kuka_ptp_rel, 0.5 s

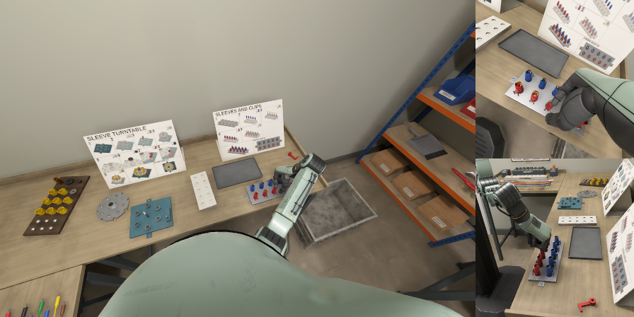R joints 52 22 85 24 -102 -43, 459 -346 85, -27 20 -94, 96 4 -27, 10, tips 19 36 149, 21 77 151, 8 52 90, -13 48 80. Torso joints 761. Base. Head -17 52. Camera 102 -22 884, 59 -18 -79, -29 -96 0

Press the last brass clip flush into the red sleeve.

PTP_REL {A1 -1.05, A2 4.18, A3 -1.68, A4 4.12, A5 -0.12, A6 -10.71}
GRIP(14.0)
SET_thumb({thumb_x 0.1, thumb_y -3.1, thumb_z 0.0})
SET_index({index_x -0.8, index_y 2.7, index_z 0.0})
